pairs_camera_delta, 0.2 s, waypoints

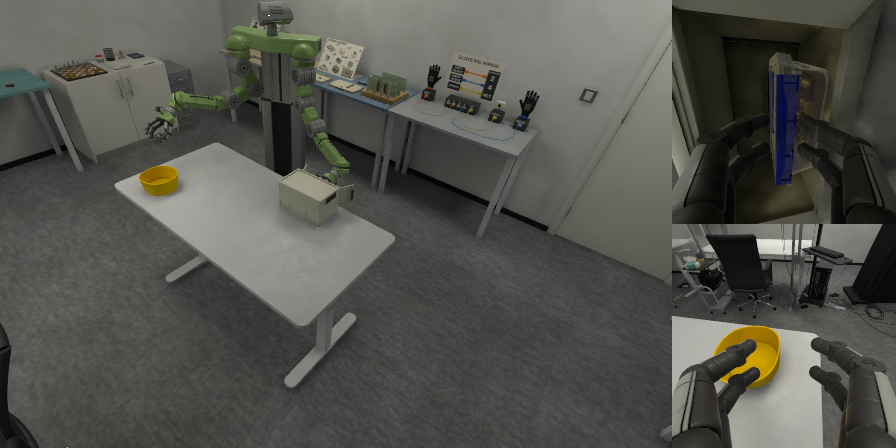R -975 -472 1975, -43 87 -25, -89 -34 31, 60, tips 18 -38 146, 18 38 146, -18 38 146, -18 -37 146. L -110 -162 1944, -58 64 -50, 6 65 76, 32, tips 18 24 147, 18 -24 146, -18 -24 146, -18 25 146. Base. Camera 1202, 6 -76 -64

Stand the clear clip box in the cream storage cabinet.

R: position x=+0 y=+0 z=+0 grip=-1 thumb thumb_x=+0 thumb_y=+0 thumb_z=+0 index index_x=+0 index_y=+0 index_z=+0 middle middle_x=+0 middle_y=+0 middle_z=+0 ring ring_x=+0 ring_y=-1 ring_z=+0 | L: position x=+20 y=-12 z=+16 grip=-1 thumb thumb_x=+0 thumb_y=+0 thumb_z=+0 index index_x=+0 index_y=+0 index_z=+0 middle middle_x=+0 middle_y=+0 middle_z=+0 ring ring_x=+0 ring_y=+0 ring_z=+0 | base forward=+0 left=+0 turn_left=+0.0
